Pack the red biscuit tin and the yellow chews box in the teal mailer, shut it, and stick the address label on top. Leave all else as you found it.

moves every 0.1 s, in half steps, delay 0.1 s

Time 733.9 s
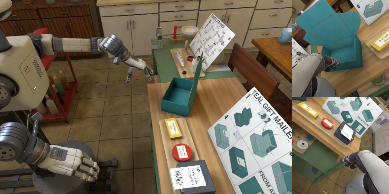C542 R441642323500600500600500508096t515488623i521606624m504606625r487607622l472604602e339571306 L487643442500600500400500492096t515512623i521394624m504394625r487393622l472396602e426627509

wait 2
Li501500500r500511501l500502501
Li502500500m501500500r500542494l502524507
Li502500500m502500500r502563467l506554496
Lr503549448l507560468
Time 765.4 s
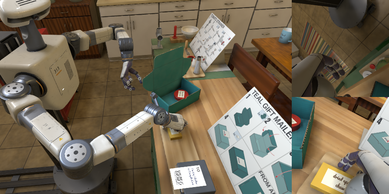C542 R527683400495596528598500517070t515505624i524590625m506590625r490540566l478539559e443631326 L482661456564565459576440525040t515481624i524425625m506426625r490460566l479461560e447625555

Rt500505500i500494500m500495500
hold
Ri500495500m500495500
Rt500504500i500495500m500495500
Rt500504500i500495500m500495500
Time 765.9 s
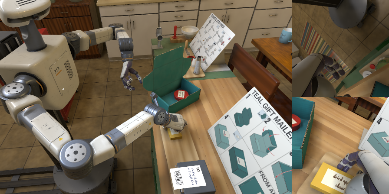C542 R527683400495596528598500517059t515509624i524583625m506584625r490540566l478539559e443631326 L482661456564565459576440525040t515481624i524425625m506426625r490460566l479461560e447625555

Rt500504500i500495500m500495500
Rt500499500i500499500m500495500
Rt500503500i500499500m500499500
Rt500512499i500495500m500497499r500500498l501500499
Rt501520497i499491499m500494498r500500497l501500497
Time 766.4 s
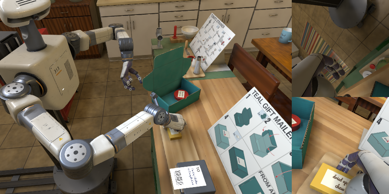C542 R527683400495596528598500517054t515510624i524580625m506579625r490540566l478539559e443631326 L482661456564565459576440525040t515481624i524425625m506426625r490460566l479461560e447625555

R500498500t501521497i499490499m500491498r500500497
R500482500t502521497i499488498m500489498r500500497l501500497e503482497
R502460501r500500497
R503432505500496500500r500500497l500501498
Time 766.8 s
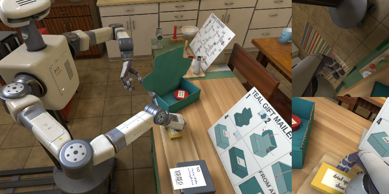C542 R527682400495596528598500517050t515514624i524579625m506579625r490540562l479539556e443630326 L482661456564565459576440525040t515481624i524425625m506426625r490460566l479461560e447625555

R504414514500490500500r500500497l500500498
R508408535500482500500
R507416558500476500500r500501497l500501498
R504432581500472500500
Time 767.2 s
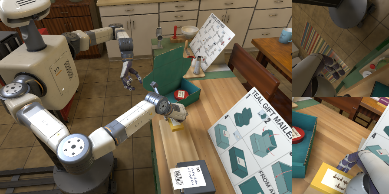C542 R528667403493596527597500523050t515513624i524578625m506579625r490540559l479539553e446623327 L482661456564565459576440525040t515481624i524425625m506426625r490460566l479461560e447625555

R500450595500470500500e539476560
R495470604500470500500r499501499l500501499e540484568
R494484606500472500500e537492574
R488500609500472500500e532502575
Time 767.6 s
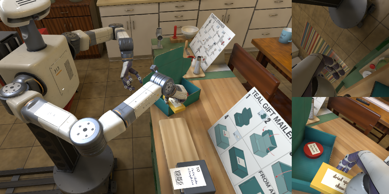C542 R528656421488596525590500543050t515513624i524578625m506579625r490541557l478541552e454619339 L482661456564565459576440525040t515481624i524425625m506426625r490460566l479461560e447625555

R490510608500472500500r500502499
R492524605500472500500
R494530596503474500500
R496524562501484498500
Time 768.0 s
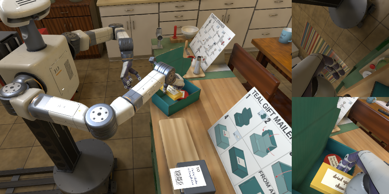C542 R526657443483596522580501560050t515513624i524578625m506579625r490543556l478542551e460620356 L482661456564565459576440525040t515481624i524425625m506426625r490460566l479461560e447625555

R498510522
R500500500500500500500
hold
R500500500
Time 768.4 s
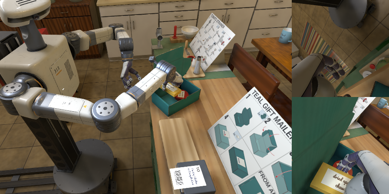C542 R525661450481596521575500566050t515513624i524578625m506579625r490543556l478542551e462622363 L482661456564565459576440525040t515481624i524425625m506426625r490460566l479461560e447625555

R500520500
R498552499
R497578497e494536498
R498584499e493536499
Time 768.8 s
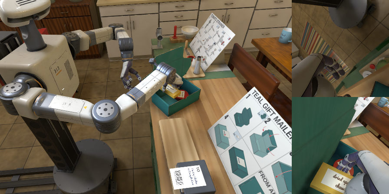C542 R525665450481596521575500566050t515513624i524578625m506579625r490543556l478542551e461625363 L482661457564565459576440525040t515481624i524425625m506426625r490460566l479461560e447625555

R500576500
R499572502
R499556502
R500540500
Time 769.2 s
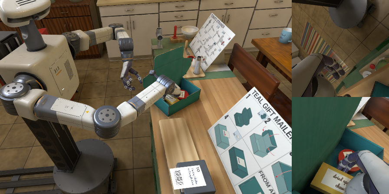C542 R525681450481596521575500566050t515513624i524578625m506579625r490543556l478542551e460633364 L482661457564565459576440525040t515481624i524425625m506426625r490460566l479461560e447625555

R500522500
R500508500
hold
hold
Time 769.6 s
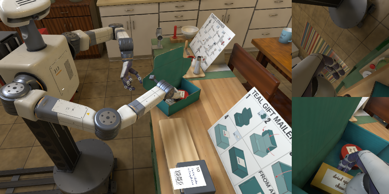C542 R525687450481596521575500566050t515513624i524578625m506579625r490543556l478542551e459636364 L482661456564565459576440525040t515481624i524425625m506426625r490460566l479461560e447625555

R500500500t501511499i500495500m500495499
R500496500t500499500i500499500m500499500
R500488500t500498500i500502500m500502500
R500478500t500496500i500504500m500504500
R500468500t500494500i500508500m500508500r500499502l500499501
R500466500t500495500r500500504l500499504
